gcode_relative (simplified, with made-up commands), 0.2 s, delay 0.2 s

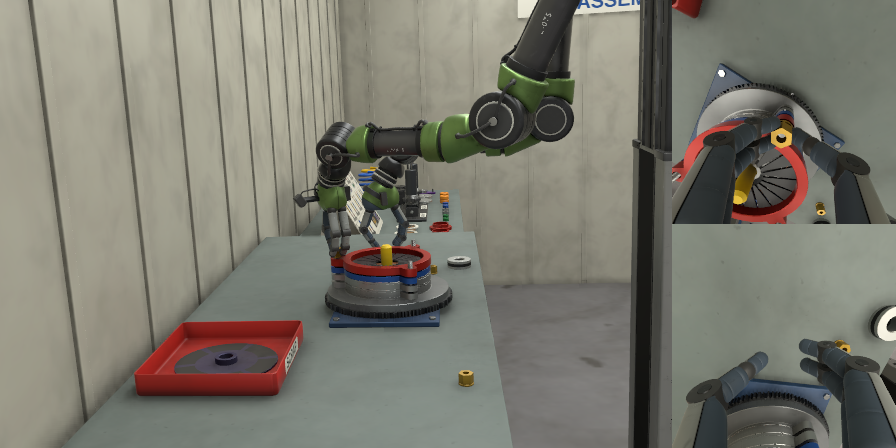R 488 -242 80, -8 -3 -100, -95 -29 8, 34, tips 0 -26 146, 12 25 146, -12 25 146. L 578 -3 126, -3 7 -100, 46 -89 -7, 10, tips 0 14 144, 12 -12 145, -12 -14 145. Base. Camera 335 1608 519, 14 -97 -20, -99 -13 -6

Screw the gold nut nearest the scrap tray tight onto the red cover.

T1 G91 G1 X0.0 Y-0.3 Z-0.1 A0.0 B0.0 C0.0 S33.6
T2 G91 G1 X-0.9 Y-0.4 Z-0.2 A0.1 B0.2 C-24.5 S0.0
